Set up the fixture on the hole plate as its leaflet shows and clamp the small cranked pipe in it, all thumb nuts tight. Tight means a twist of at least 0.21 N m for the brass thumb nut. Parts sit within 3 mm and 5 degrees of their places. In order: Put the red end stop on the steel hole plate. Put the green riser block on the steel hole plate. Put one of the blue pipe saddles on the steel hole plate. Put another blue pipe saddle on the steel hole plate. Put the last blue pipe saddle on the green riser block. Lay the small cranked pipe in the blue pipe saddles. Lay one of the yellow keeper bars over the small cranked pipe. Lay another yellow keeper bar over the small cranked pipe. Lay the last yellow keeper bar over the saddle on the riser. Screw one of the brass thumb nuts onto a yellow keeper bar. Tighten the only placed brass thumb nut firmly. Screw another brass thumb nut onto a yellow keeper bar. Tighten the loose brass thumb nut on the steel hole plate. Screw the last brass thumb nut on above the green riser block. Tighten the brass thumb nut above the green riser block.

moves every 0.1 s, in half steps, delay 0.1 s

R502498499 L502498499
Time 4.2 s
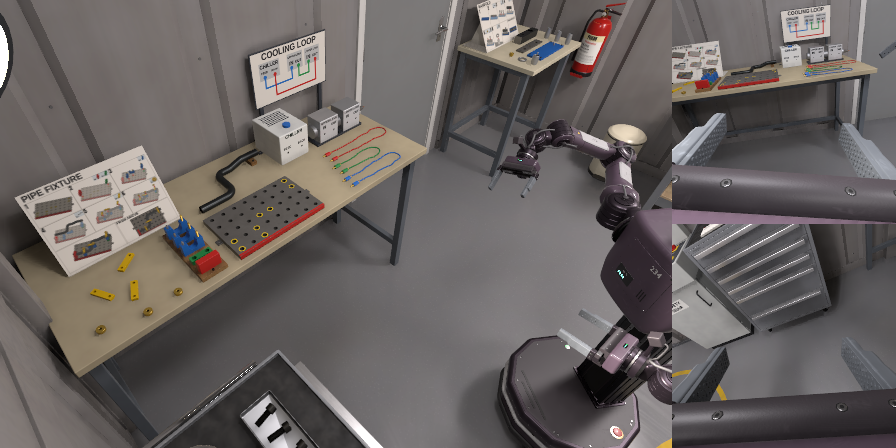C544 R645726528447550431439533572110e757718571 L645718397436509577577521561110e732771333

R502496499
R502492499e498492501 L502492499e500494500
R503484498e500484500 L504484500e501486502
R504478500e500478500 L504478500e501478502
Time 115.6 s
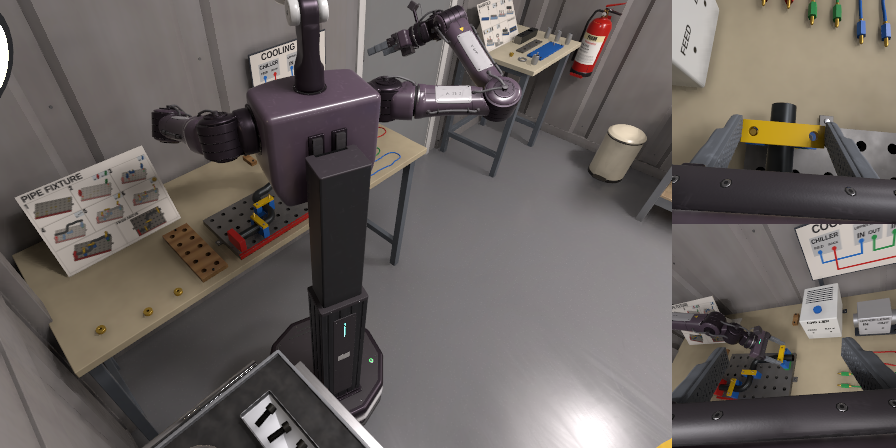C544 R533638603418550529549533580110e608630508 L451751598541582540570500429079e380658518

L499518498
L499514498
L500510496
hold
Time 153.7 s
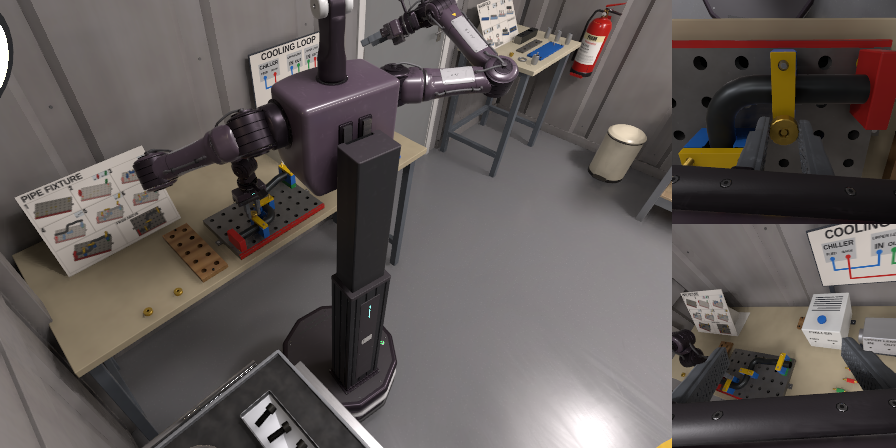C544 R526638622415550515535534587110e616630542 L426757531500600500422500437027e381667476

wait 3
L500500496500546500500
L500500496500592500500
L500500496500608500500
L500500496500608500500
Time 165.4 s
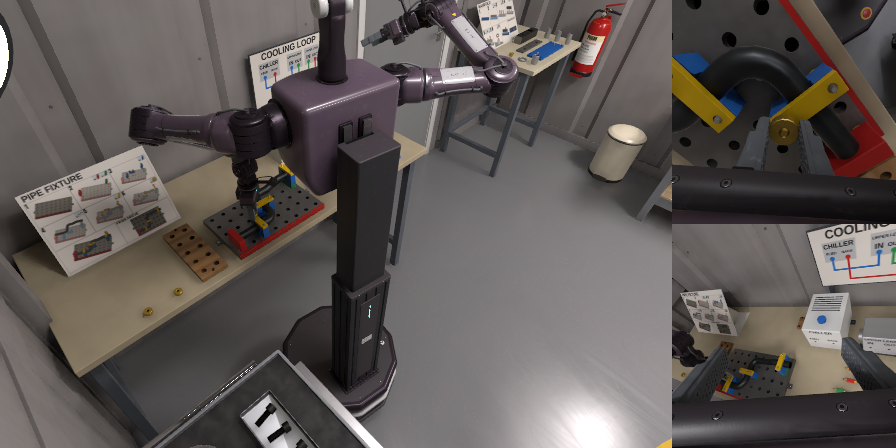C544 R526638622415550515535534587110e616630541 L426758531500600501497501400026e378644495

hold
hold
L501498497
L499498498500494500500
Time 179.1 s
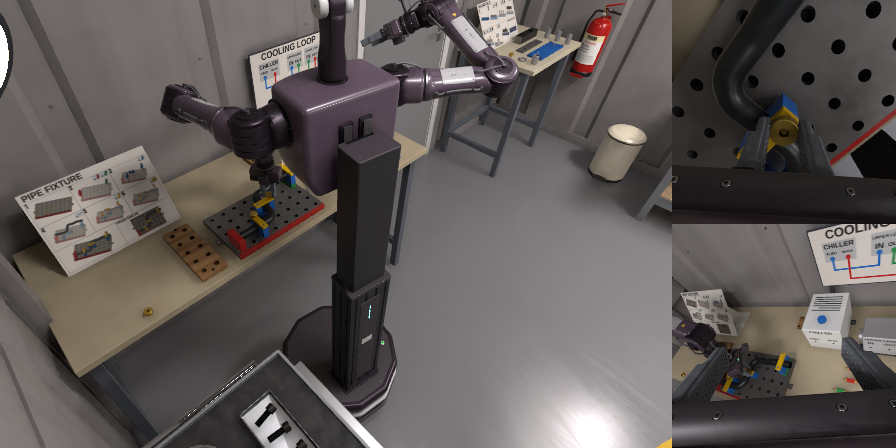C544 R526638622415550515535533587110e616631542 L436757558500600500593500464027e391641521

L501502497500610500500e501500502
L501502497500608500500e501500502
L501502497500608500500e499506498
L501502497500610500500e500504500
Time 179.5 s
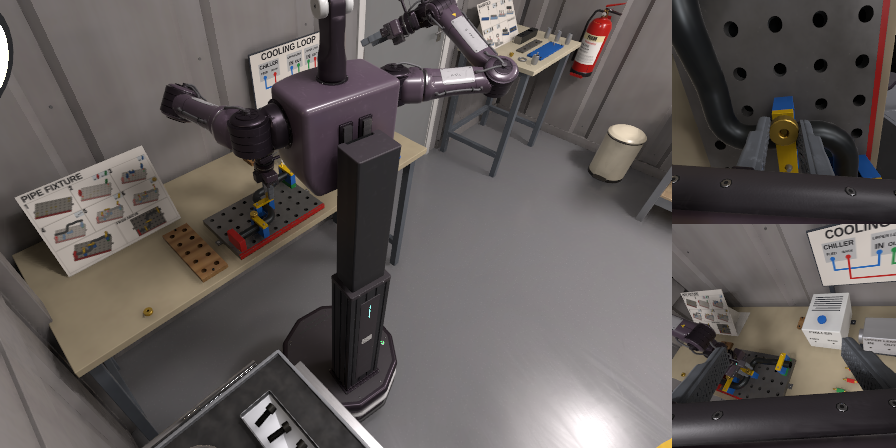C544 R526638622415550515535533587110e616630542 L437757558500600500546500411027e392641521

L501502497500602500510e500504500
L501502497500562500500
L501502497500522500500
hold
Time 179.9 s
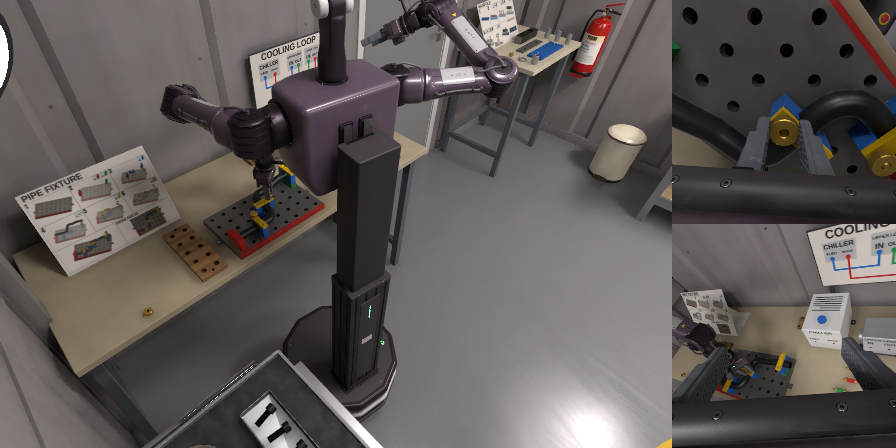C544 R526638622415550515535533587110e616630542 L437757558500600500489500401027e391641521

hold
hold
L500500496500492500500
L500498496500454500500
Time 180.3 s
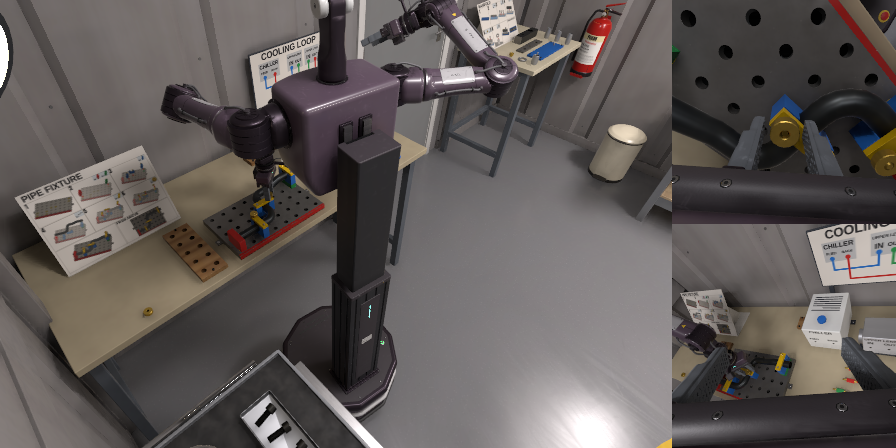C544 R526638622415550515535534587110e616630542 L437757558500600500489500401037e392642521

L499498498502414499500
L499500498502396499500
L498500497500392500500
L499498498500392500500
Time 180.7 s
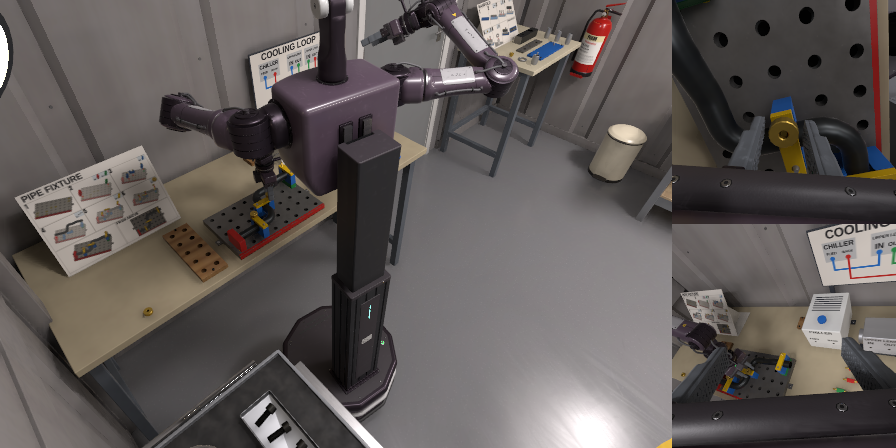C544 R526638622415550515535533587110e616630542 L437757558500600500560500420037e389648516

L501498497500394500500
L501500497500392500500
L499500498500392500500
L501498497500394500500
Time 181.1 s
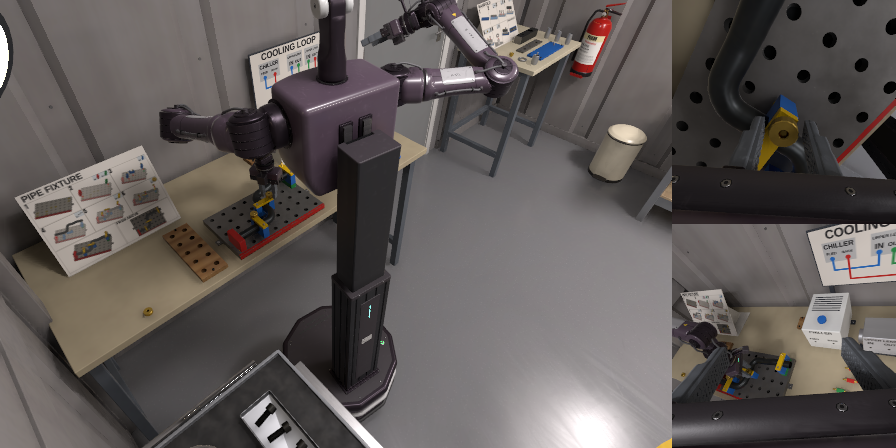C544 R526638622415550515535534587110e616630542 L437757558500600500598500481037e388654513

L500498496500394500500e502520492
L498500497500394500500
L501500497500394500500
L501498497500392500500
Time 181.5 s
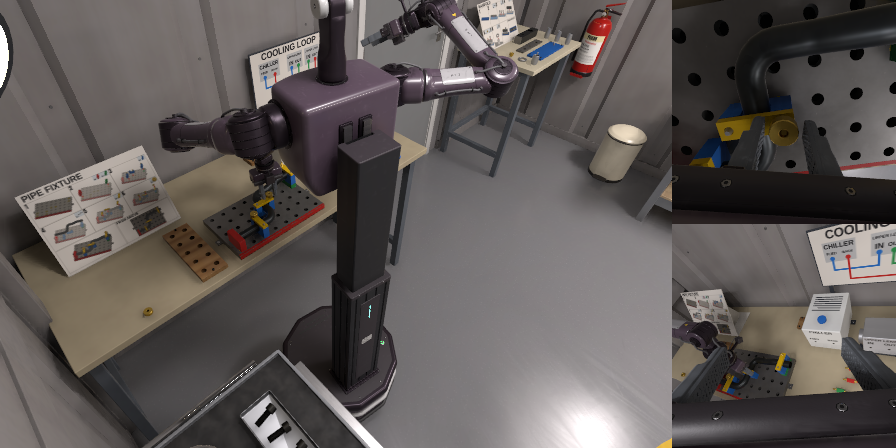C544 R526638622415550515535534587110e616630542 L437757558500600500574500567037e388661509

L499498498500392500500
L499500498500394500500e503504501
L500500496500394500500
L499498498500392500500e502496506
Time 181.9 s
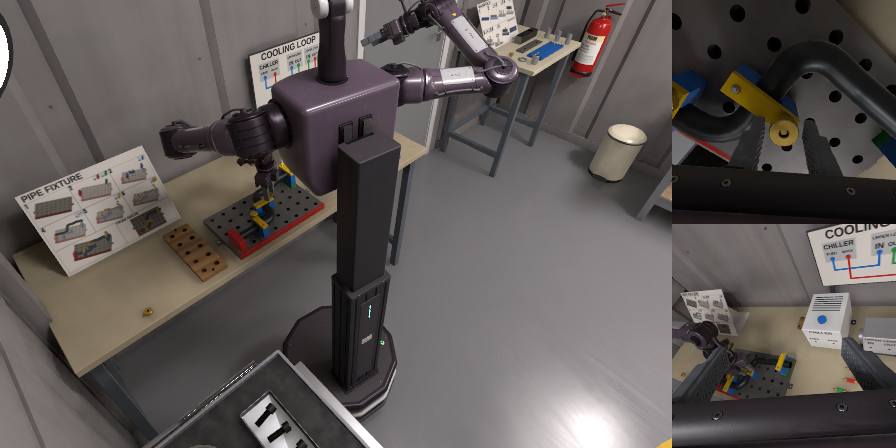C544 R526638622415550515535533587110e616630542 L437757558500600500501500600037e389664507

L500500496500392500500
L501498497500394500500e502500503
L500500496499394498500e502496506
L499498498500394500500e502496506
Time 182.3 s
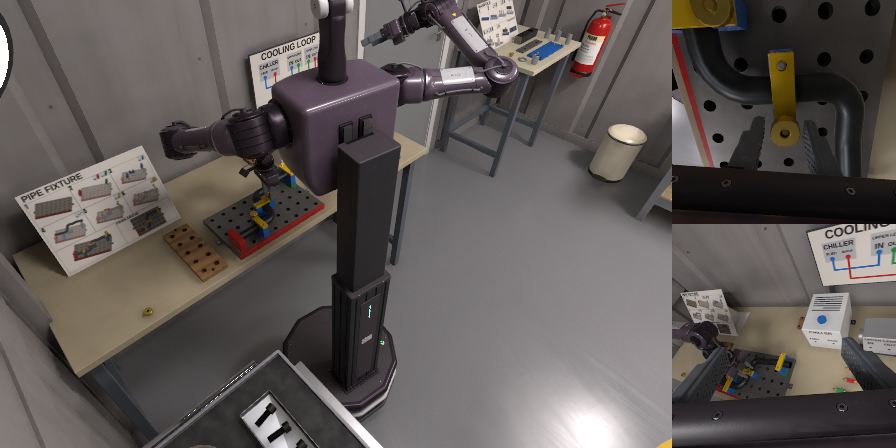C544 R526638622415550515535534587110e616630542 L437757558500600500434500575037e389664507

L501498497500392500500e502500503
L501498497500392500500e502498503
L498500497500392500500e501500502
L499500498500394500500
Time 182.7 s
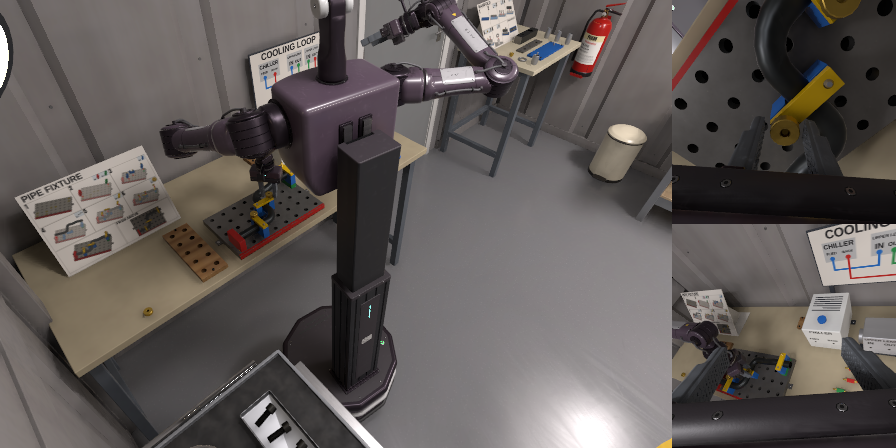C544 R526638622415550515535533587110e616630542 L437757558500600500400500491037e389663508

L501498497500402500500
L500498496502440499500
L498500497502480499500
hold
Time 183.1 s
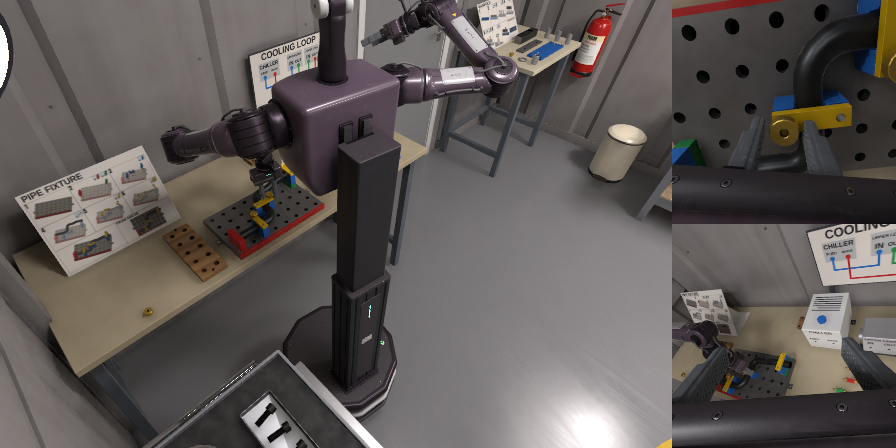C544 R526638622415550515535533587110e616630542 L436757558500600500415500447037e389666505

L501498497500500500463
hold
hold
hold
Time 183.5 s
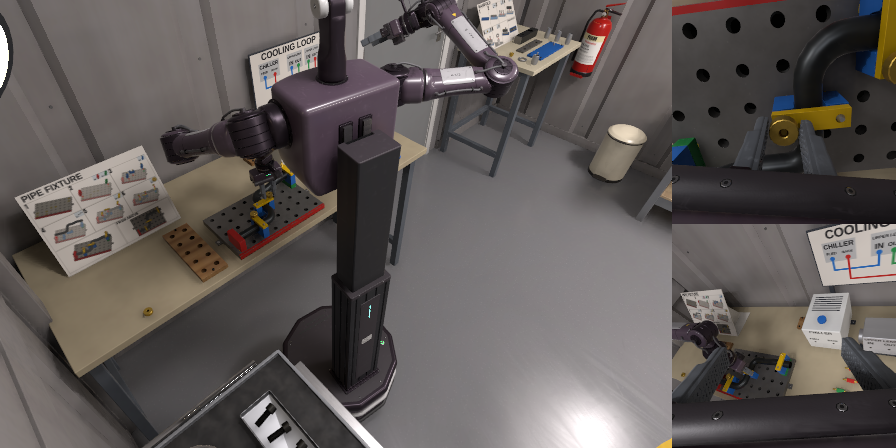C544 R526638622415550515535534587110e616630542 L437757558500600500416500446028e389666506

hold
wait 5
L500500496500546500500e498484511
L500500496500594500500
L500500496500606500500
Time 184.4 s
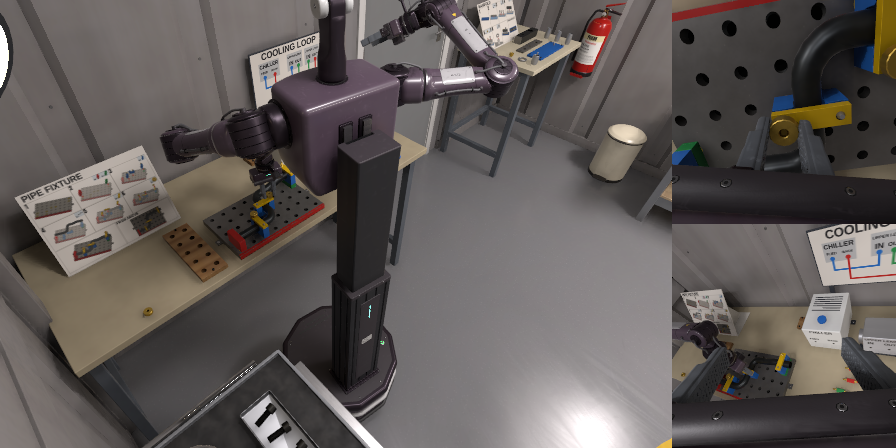C544 R526638622415550515535533587110e616631542 L437757558500600500405500469027e388664507

L500500496500606500500
L500500496500608500500e499472517
L500500496500608500500
L500500496500608500500
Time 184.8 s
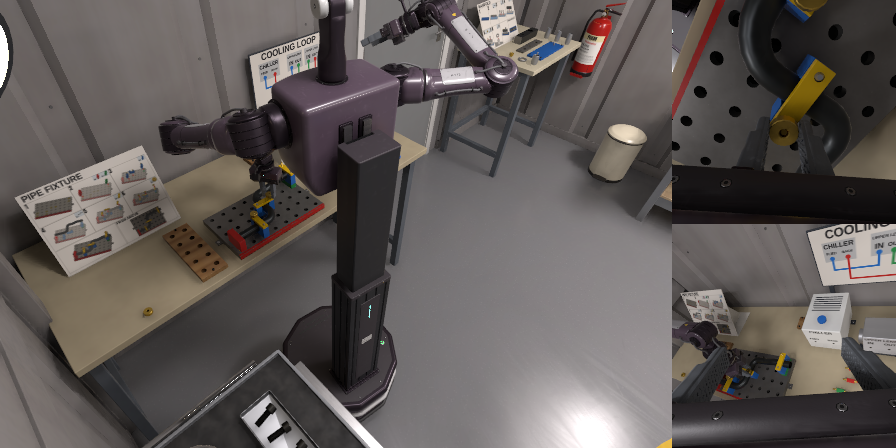C544 R526638622415550515535534587110e616630542 L437757558500600500413500549027e388658510

L500500496500608500500
L500500496500608500500e504470521
L500500496500608500500
L500500496500608500500
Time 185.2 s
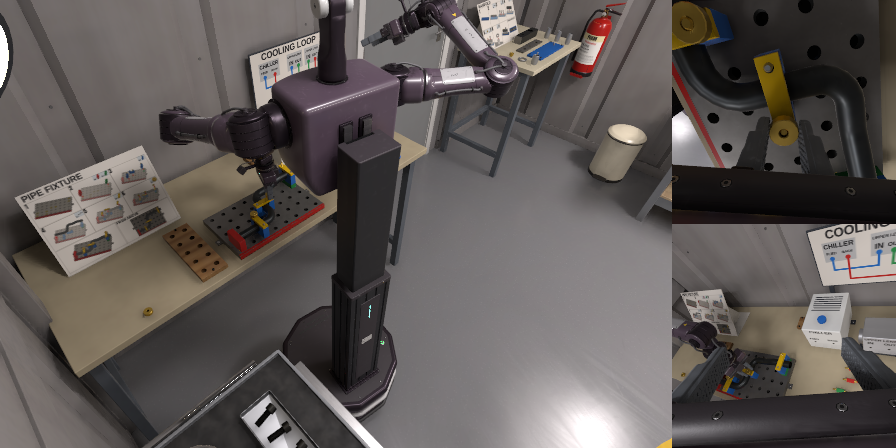C544 R526638622415550515535533587110e616630542 L437757558500600500468500595027e388654513

L500500496500608500500e507468522
L500500496500608500500
L500500496500608500500
L500500496500608500500
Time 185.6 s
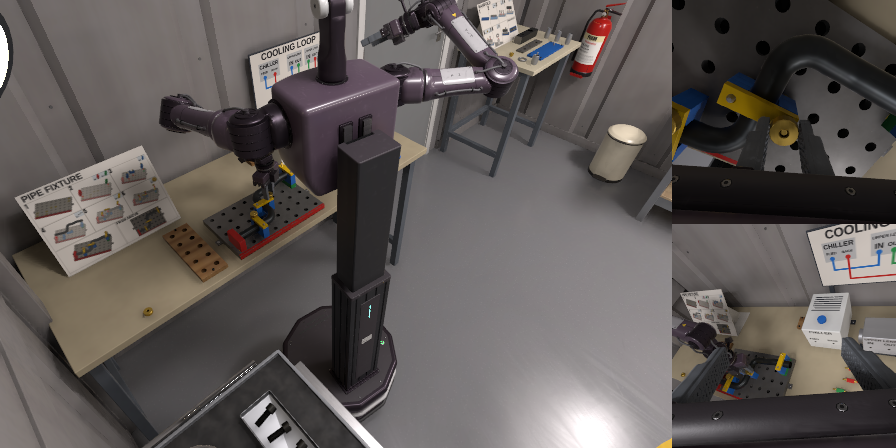C544 R526638622415550515535533587110e616631542 L436757558500600500558500582027e390645518

L500500496500608500500
L500500496500608500500e509482513
L500500496500608500500e502498503
L500500496502608499500e500500500
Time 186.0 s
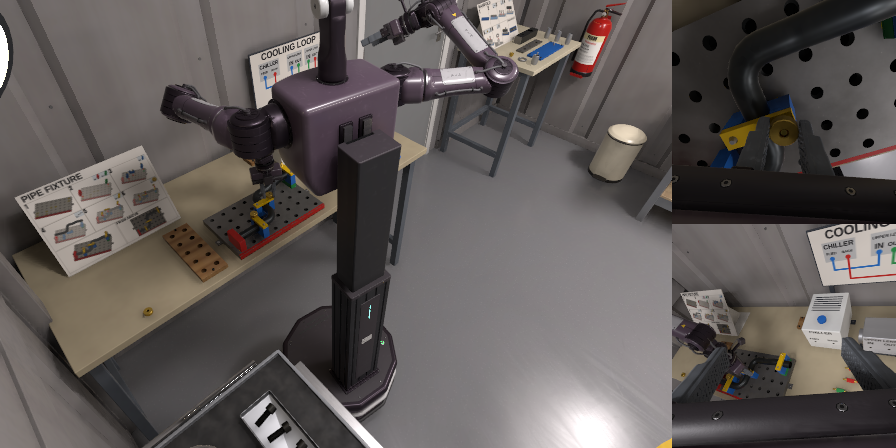C544 R526638622415550515535534587110e616631542 L436757558500600500599500512027e391642521

L500500496502606499500e500500500
L500500496500606500500e499506498
L500500496500608500500e500502500
L500500496500608500500e500502500
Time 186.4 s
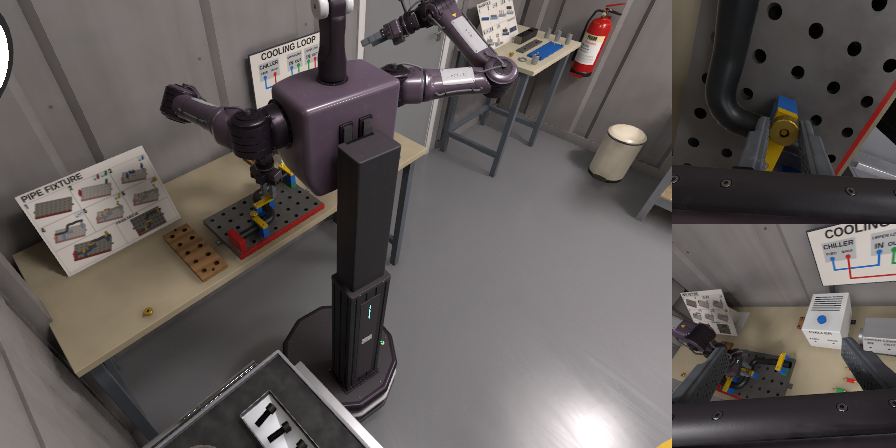C544 R526638622415550515535534587110e616631542 L437757558500600500576500435027e391641520

L500500496500608500500e502498503
L500500496500608500500e502498503
L500500496500602500510
L500500496500562500500
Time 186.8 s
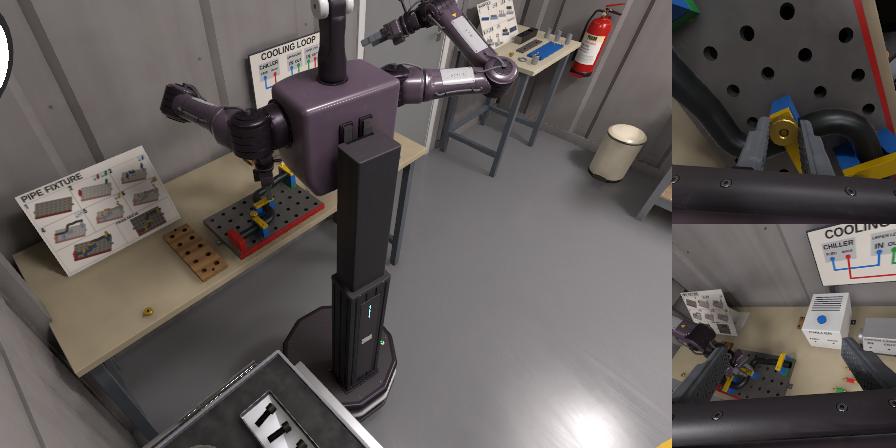C544 R526638622415550515535534587110e616631542 L437757558500600500503500400027e392640521

hold
hold
L500498500500492500500
L500498500500454500500
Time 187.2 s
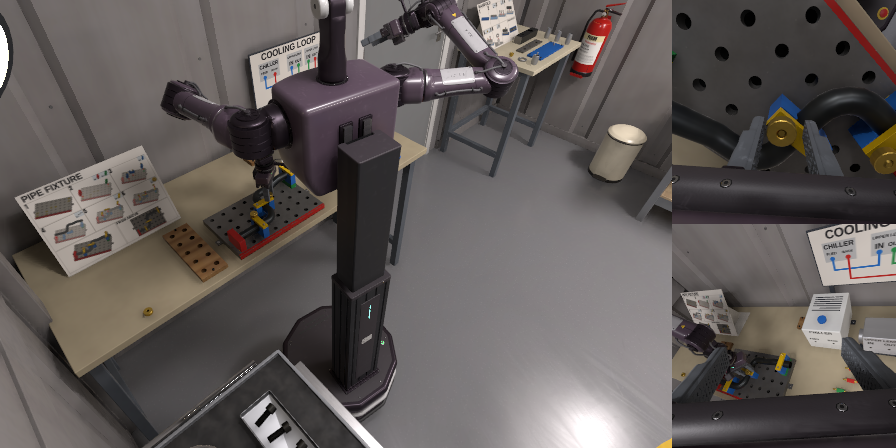C544 R526638622415550515535533587110e616631542 L436757557500600500486500401037e392640522

L499500498500412500500
L498500497500394500500
L499498498500394500500
L501498497500394500500
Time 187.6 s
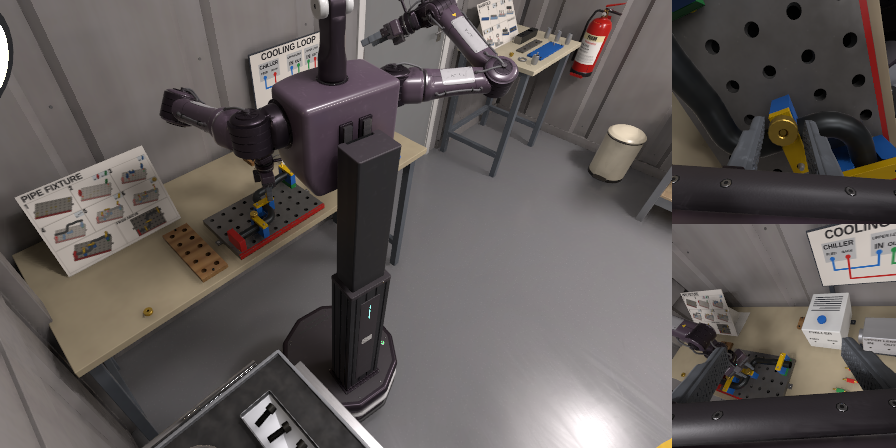C544 R526638622415550515535534587110e616631542 L436757557500600500540500409037e390645518

L501500497501392502500
L499500498501392502500
L499500498500392500500
L498498497500392500500
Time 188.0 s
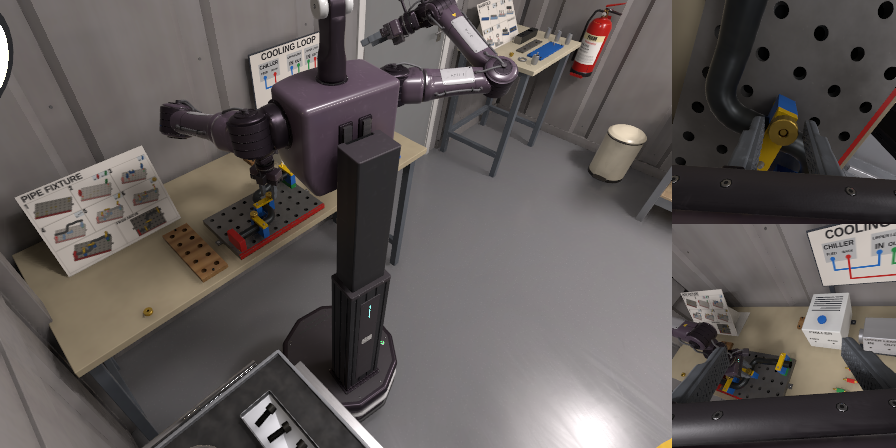C544 R526638622415550515535533587110e616631542 L436757558500600500598500479037e388654513

L500498496500394500500
L501500497500394500500
L501500497500392500500e504522491
L501498497500392500500
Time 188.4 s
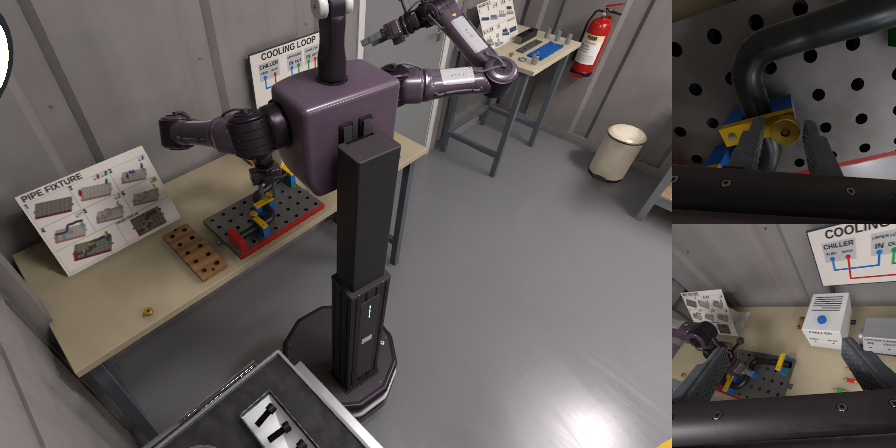C544 R526638622415550515535534587110e616630542 L437757557500600500582500557037e388660509

L499500498500392500500
L498500497500392500500
L498498497500392500500e502504499
L501498497500394500500
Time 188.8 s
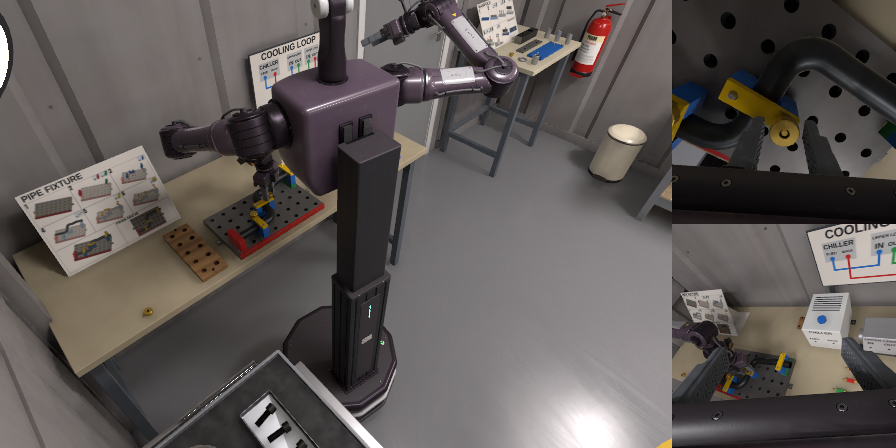C544 R526638622415550515535534587110e616630542 L436757557500600500512500599037e388663507

L502498499500394500500e503500505
L500500496500392500500e502498506
L501498497500392500500e502496506
L500500496500392500500e502500503
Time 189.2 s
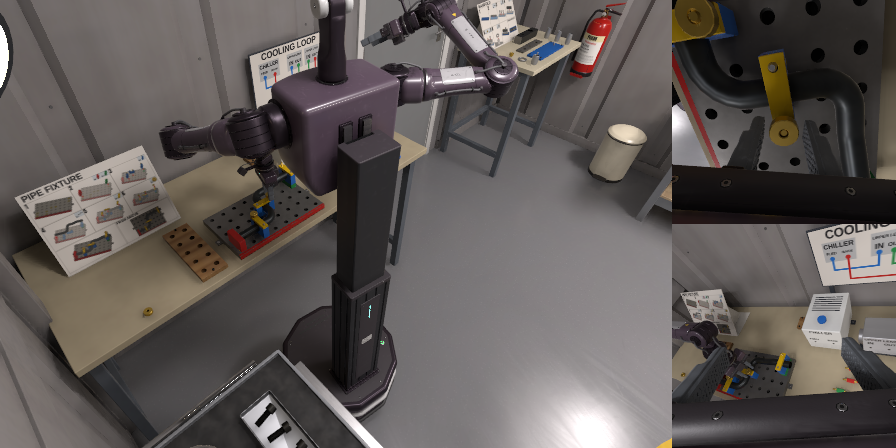C544 R526638622415550515535533587110e616631542 L437757558500600500443500582037e388664507

L499500498500392500500e502498503
L498500497500392500500e501500502
L499498498500392500500
L501498497500394500500
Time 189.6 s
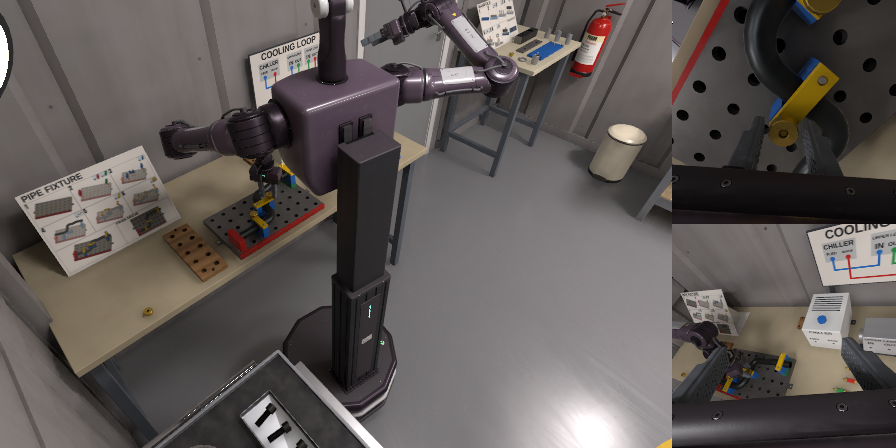C544 R526638622415550515535533587110e616630542 L436757558500600500400500502037e389665507

L501498497500400500500e504520491
L500500496500438500500
hold
L499498498502498499500
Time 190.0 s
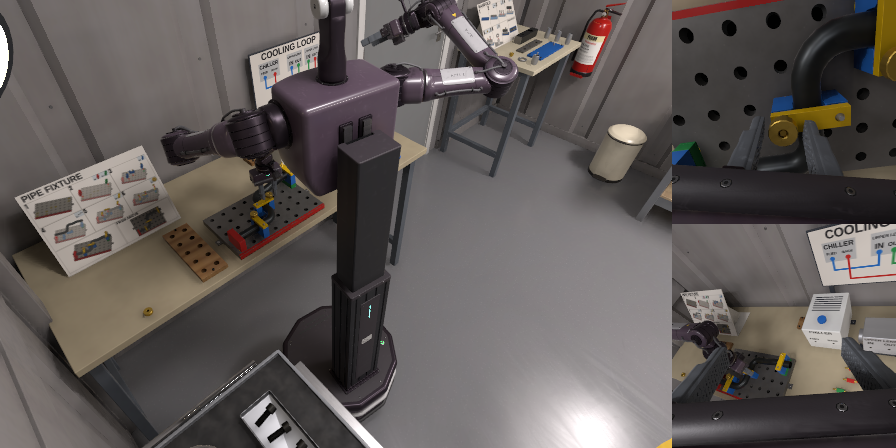C544 R526638622415550515535533587110e616631542 L436757557500600500415499448037e389667505

L499498498502500499463
hold
hold
hold
